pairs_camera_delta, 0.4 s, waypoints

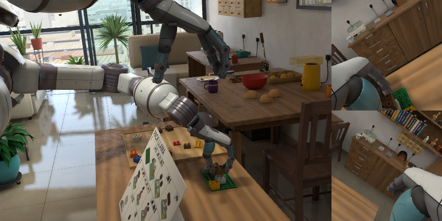R 52 -85 840, 7 95 30, 98 -13 18, 119, tips 21 -14 152, 30 130 154, 6 130 155. L 194 205 1352, 8 96 28, -97 14 -18, 26, tips 21 -34 153, 34 -79 155, 9 -81 154. Base. Camera 684, -7 -95 -30

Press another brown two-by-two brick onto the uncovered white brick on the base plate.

R: position x=+0 y=+0 z=+0 thumb thumb_x=+0 thumb_y=+0 thumb_z=+0 | L: position x=+2 y=+10 z=+4 grip=-15 thumb thumb_x=+3 thumb_y=-25 thumb_z=-8 index index_x=-2 index_y=+14 index_z=-4 middle middle_x=-1 middle_y=+13 middle_z=-5 | base forward=+0 left=+0 turn_left=+0.0
